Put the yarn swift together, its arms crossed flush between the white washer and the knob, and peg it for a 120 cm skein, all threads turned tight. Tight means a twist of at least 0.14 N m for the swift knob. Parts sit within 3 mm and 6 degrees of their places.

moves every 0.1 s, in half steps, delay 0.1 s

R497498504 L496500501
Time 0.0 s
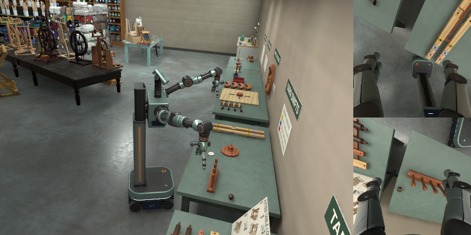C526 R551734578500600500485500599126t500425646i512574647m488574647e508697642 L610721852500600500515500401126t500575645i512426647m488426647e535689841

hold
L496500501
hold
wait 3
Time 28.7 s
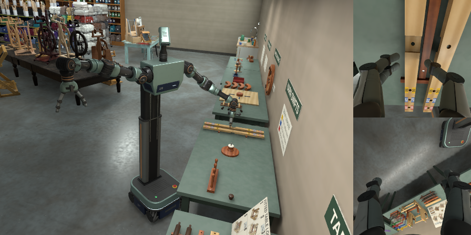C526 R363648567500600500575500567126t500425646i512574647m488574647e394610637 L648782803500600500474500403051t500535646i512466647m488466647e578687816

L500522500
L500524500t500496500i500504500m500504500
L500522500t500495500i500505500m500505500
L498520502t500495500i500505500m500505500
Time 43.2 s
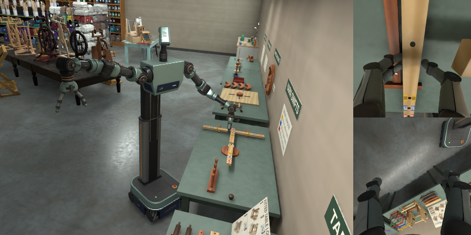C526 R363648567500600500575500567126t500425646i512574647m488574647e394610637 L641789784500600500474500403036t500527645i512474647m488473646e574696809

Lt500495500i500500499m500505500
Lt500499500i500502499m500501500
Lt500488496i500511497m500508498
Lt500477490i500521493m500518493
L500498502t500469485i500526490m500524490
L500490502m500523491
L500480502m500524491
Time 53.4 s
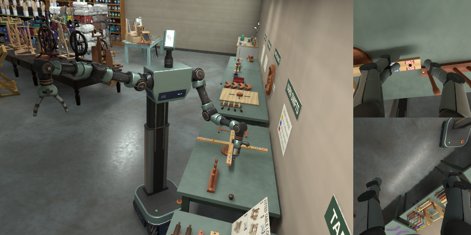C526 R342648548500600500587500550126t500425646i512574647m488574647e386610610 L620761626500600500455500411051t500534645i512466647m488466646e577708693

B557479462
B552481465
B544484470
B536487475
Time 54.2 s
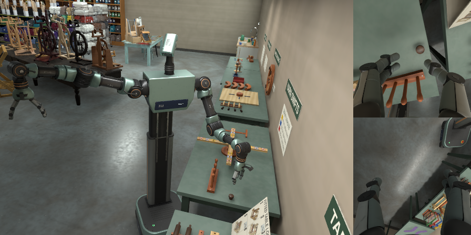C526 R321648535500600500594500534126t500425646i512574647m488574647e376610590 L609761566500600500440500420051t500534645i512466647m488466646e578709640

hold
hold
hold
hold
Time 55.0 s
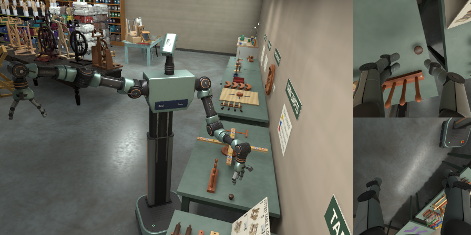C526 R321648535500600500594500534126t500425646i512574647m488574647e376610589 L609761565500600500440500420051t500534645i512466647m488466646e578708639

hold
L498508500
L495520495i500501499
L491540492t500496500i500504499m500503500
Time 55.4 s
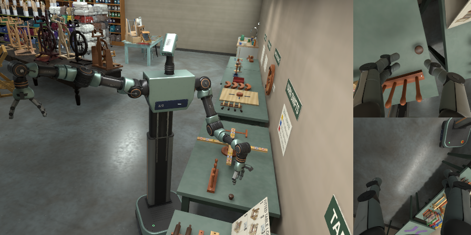C526 R321648536500600500594500534126t500425646i512574647m488574647e376610589 L608761566500600500440500420051t500534645i512466647m488466646e578709639

L488556490t500498500i500502500m500502500
L484568489t500495500i500504500m500504500
L484570489t500501500i500500501m500501500
L487554492i500499500
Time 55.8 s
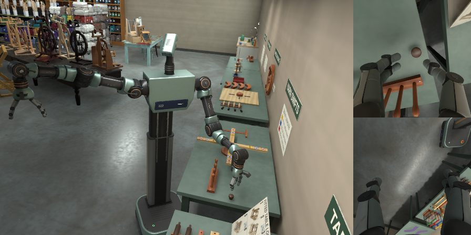C526 R321648535500600500594500534126t500425646i512574647m488574647e376610589 L606773563500600500440500420046t500532645i512469646m488468646e575708636

L493536495t500502500
L498518498
L498508502
L500504502
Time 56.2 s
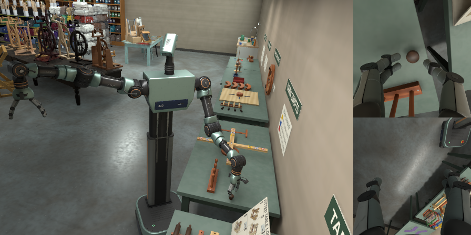C526 R321648535500600500594500534126t500425646i512574647m488574647e376610589 L604781561500600500440500420047t500533645i512468647m488469646e573707633

hold
hold
hold
L500506500
L498514500
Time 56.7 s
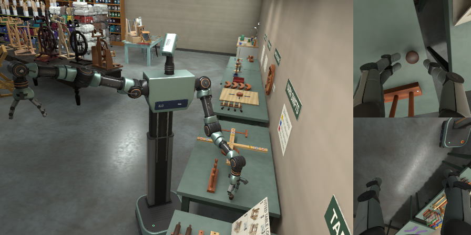C526 R321648535500600500594500534126t500425646i512574647m488574647e376610589 L604782561500600500440500420047t500533645i512468647m488469646e573707633

L500522500
L500524500t500496500i500504500m500504500
L502522502i500505500m500505500
L502518502t500496500i500505500m500505500
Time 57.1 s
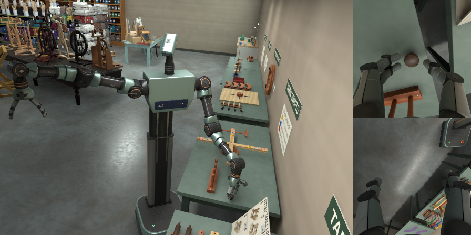C526 R321648535500600500594500534126t500425646i512574647m488574647e376610589 L603787561500600500440500420046t500532645i512469647m488469646e573706631

L501510504t500496500i500505500m500505500
Lt500496500i500505500m500505500
Lt500496500i500505500m500505500
Lt500496500i500505500m500505500
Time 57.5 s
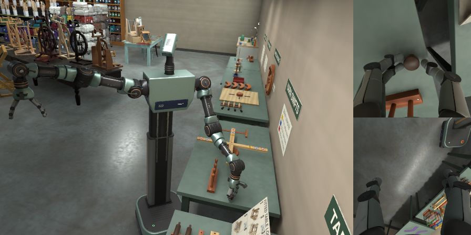C526 R321648535500600500594500534126t500425646i512574647m488574647e376610589 L603789561500600500440500420034t500527645i512475647m488476646e573706630

Lt500496500i500505500m500505500
Lt500501500i500505500m500501500
Lt500501500i500505500m500499500
Lt500489497i500507498m500508498
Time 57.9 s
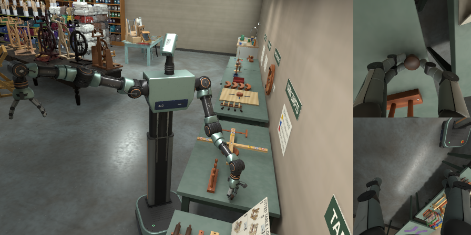C526 R321648535500600500594500534126t500425646i512574647m488574647e376610589 L603789561500600500440500420028t500524645i512480647m488479647e573706631

L502498502t500478492i500513495m500516495
L502488502t500484495i500508497m500511497
L502472502t500484494i500511496m500512496
L502448502t500482493i500513495m500515495
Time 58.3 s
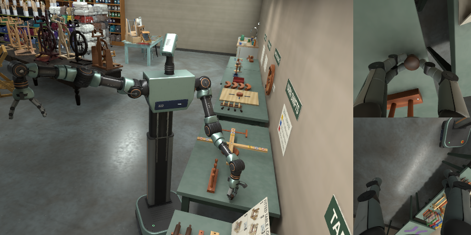C526 R321648535500600500594500534126t500425646i512574647m488574647e376610589 L603788561500600500440500420024t500522645i512481647m488480647e573706631

L500426502t500480492i500515494m500516494
L500408502t500479491m500517493
L500400502t500476490i500518493m500519493
L502402502t500474488i500520492m500521492
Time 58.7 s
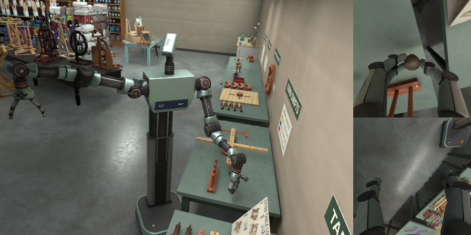C526 R321648535500600500594500534126t500425646i512574647m488574647e376610589 L603774561500600499440500420024t500522645i512482646m488481646e573708634

L502414502t500473487i500521491m500522491
L502436502
L502460502
L502482502t500478491i500517493m500518493
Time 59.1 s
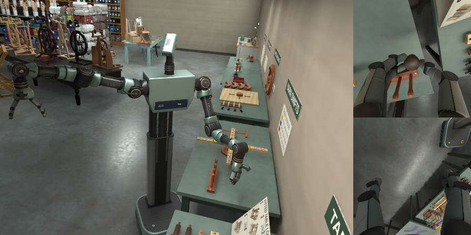C526 R321648535500600500594500534126t500425646i512574647m488574647e376610589 L603756561500600499440500420023t500521644i512482646m488481646e574708635

L502494502t500481493i500514494m500516494
hold
hold
B497499504
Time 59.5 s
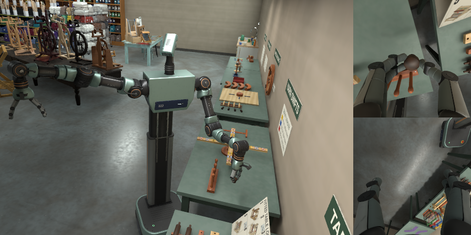C526 R321648535500600500594500534126t500425646i512574647m488574647e376610589 L603754561500600500440500420024t500522645i512482646m488480646e574707634

B488496515
B475492530
B462488545
B452484557
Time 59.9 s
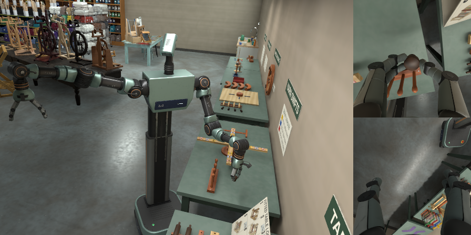C526 R324648530500600501592500538126t500425646i512574647m488574647e376610589 L605755568500600500444500417024t500522645i512482646m488481646e573708642

B446481566
B441479571
B442479571
B446481567
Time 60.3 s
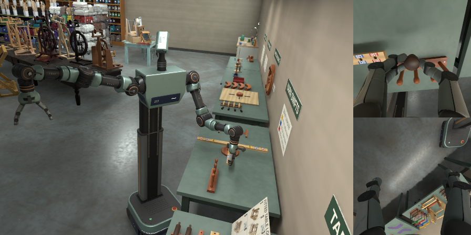C526 R336647522500600500584500555126t500425646i512574647m488574647e377611587 L605754611500600500460500408024t500522645i512482646m488481646e560708676

B452483561
B459486551
B470490537
B483495521
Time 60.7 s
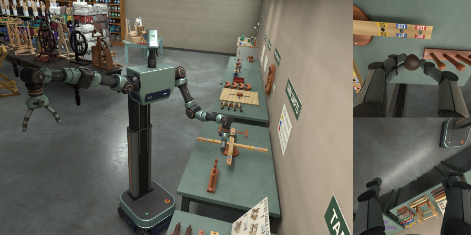C526 R351648513500600500572500570126t500425646i512574647m488574647e379610584 L597754652500600500478500402024t500522645i512482646m488481646e540707708

hold
hold
hold
hold
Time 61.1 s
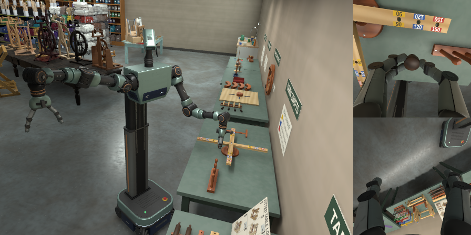C526 R352648512500600500570500571126t500425646i512574647m488574647e379610584 L596754657500600499481500402024t500522645i512482646m488481646e539707711

hold
hold
hold
hold
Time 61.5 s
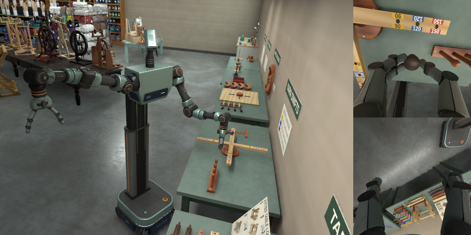C526 R353648512500600500570500571126t500425646i512574647m488574647e379610584 L597754657500600500481500402024t500522645i512482646m488481646e539708711

hold
hold
L506498511500494500500
L512496522500488500500
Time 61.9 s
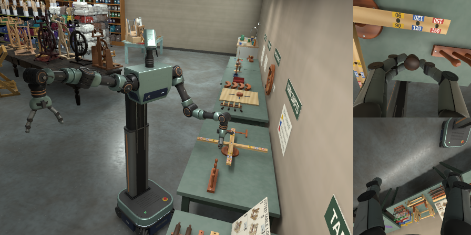C526 R353648512500600500570500571126t500425646i512574647m488574647e379610584 L597754657500600500481500402024t500522645i512482646m488481646e539707710

L522494538500480500500
L532496550500472500500
L539498557500466500500
L542502560498464500500
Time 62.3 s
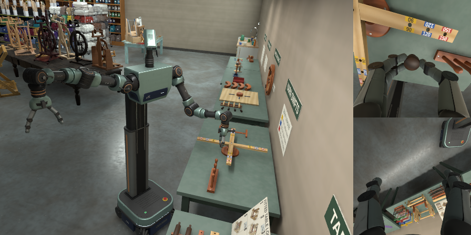C526 R353648512500600500570500571126t500425646i512574647m488574647e379610584 L601754663500600500495500400024t500522645i512482646m488481646e542707716

L540504560498464500500
L540506560500464500500
L539508557500464500500
L538510559500464500500
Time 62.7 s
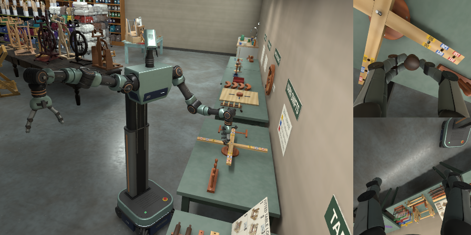C526 R353648512500600500570500571126t500425646i512574647m488574647e379610584 L610755675500600500521500402024t500522645i512482646m488481646e548705725

L538514559500464500500
L540518560500464500500
L537518555500466500500
L536518551500468500500
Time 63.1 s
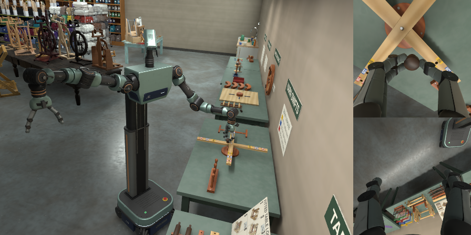C526 R353648512500600500570500571126t500425646i512574647m488574647e379611584 L618758687500600500546500411024t500522645i512482646m488481646e553702732

L527514541500474500500
L516510527500484498500
L508504514500492498500
hold
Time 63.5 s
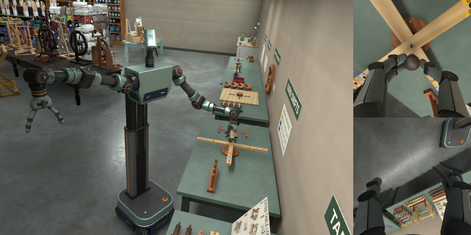C526 R353648512500600500570500571126t500425646i512574647m488574647e379611584 L625762695500600500562500422024t500522645i512482646m488481646e556699736

L500498502
hold
hold
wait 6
L505500507
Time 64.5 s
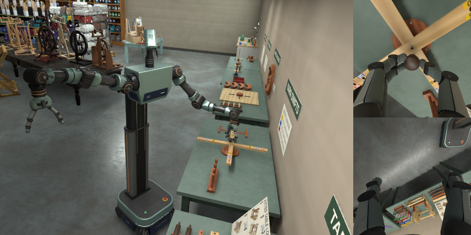C526 R353648512500600500570500571126t500425646i512574647m488574647e379610584 L625762696500600500563500422024t500522645i512482646m488481646e556699736

L510502512
L517504517
L519506520
L514508515
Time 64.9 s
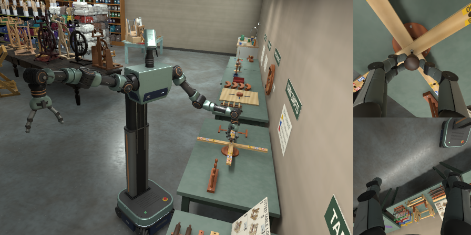C526 R353648512500600500570500571126t500425646i512574647m488574647e379610584 L627762698500600500563500422024t500522645i512482646m488481646e557698736

L507512509
L501514504
L500512502
L498508500
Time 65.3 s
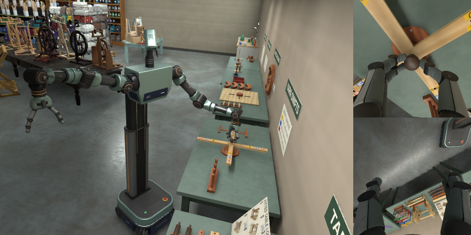C526 R353648512500600500570500571126t500425646i512574647m488574647e379610584 L629765699500600500563500422024t500522645i512482646m488481646e558697735

L500506502
Lt500480492i500515495m500518493
L498502500t500477490i500517494m500520492
Lt500474488i500519492m500522490
Lt500473487i500520492m500523490
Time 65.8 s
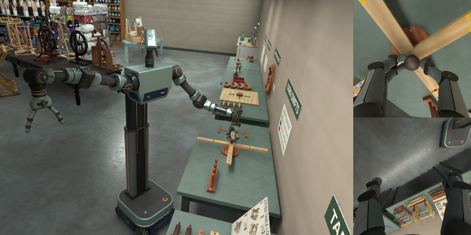C526 R353648512500600500570500571126t500425646i512574647m488574647e379610584 L629766699500600500563500422023t500522645i512482646m488481646e558697734

hold
L498502502
L498502502500502500500
L498502502500512500500
L498502502498526500500
L498502502498550502500
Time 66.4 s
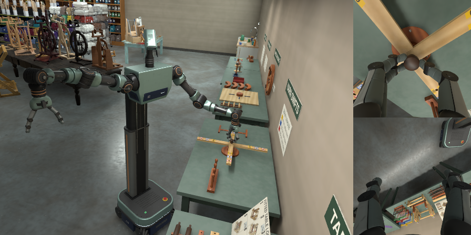C526 R353648512500600500570500571126t500425646i512574647m488574647e379611584 L629766699500600500558500419023t500521644i512482646m488481646e558697734

L498502502500574502500
L496502501500594500500
L496502501500606500500
L496502501500612500500
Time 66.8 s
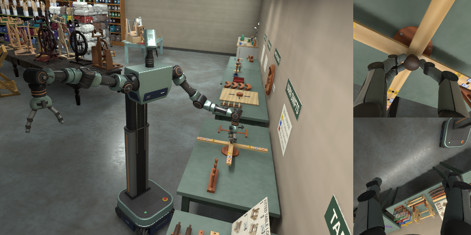C526 R353648512500600500570500571126t500425646i512574647m488574647e379611584 L629766699500600500506500400023t500521644i512482646m488481646e558697734

L496502501500612500500
L497502504500614500500
L497502504500614502500
L497502504500614502500
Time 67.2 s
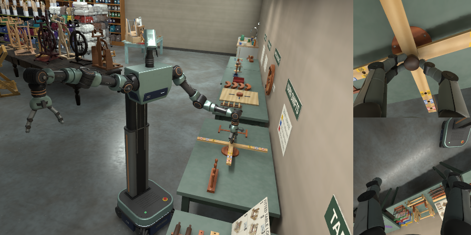C526 R353648512500600500570500571126t500425646i512574647m488574647e379610584 L629766699500600500432501427023t500521644i512482646m488481646e558697734

L497502504500614500500
L497502504500612500500
L499502506500612502500
L499502504500612502500
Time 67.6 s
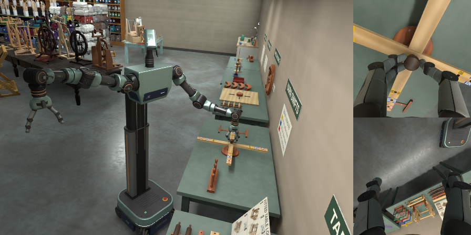C526 R353648512500600500570500571126t500425646i512574647m488574647e379610584 L629766699500600500400500499023t500521644i512482646m488481646e558697734

L499502504500614500500
L501502504500612500500
L501502504500612500500
L501502504500616500500
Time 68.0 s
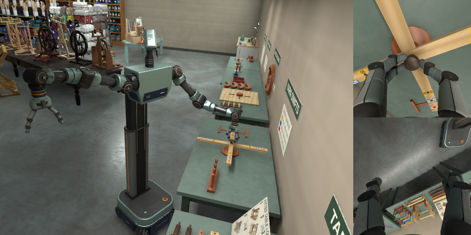C526 R353648512500600500570500571126t500425646i512574647m488574647e379611584 L628766699500600500431500573023t500521644i512482646m488481646e558697734

L501502504500614500500
L502502502500612500500
L502502502502614500500
L502502502502612500500
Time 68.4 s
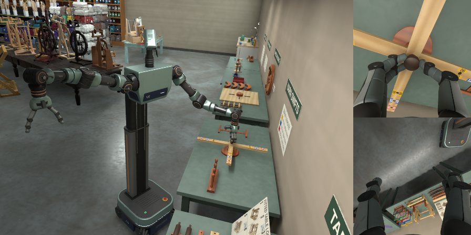C526 R353648512500600500570500571126t500425646i512574647m488574647e379610584 L628766699500600500506500600023t500521644i512482646m488481646e558697735

L502502500500614500500
L502502500500614500500
L502502500500614500500
L502502500500614500500
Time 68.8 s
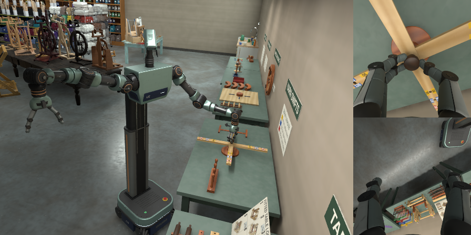C526 R353648512500600500570500571126t500425646i512574647m488574647e379610584 L629767699500600500577500564023t500521644i512482646m488481646e558697734

L500502500500610500500
L500502500500602500500
L500502500500586500500
L498502500500554500500
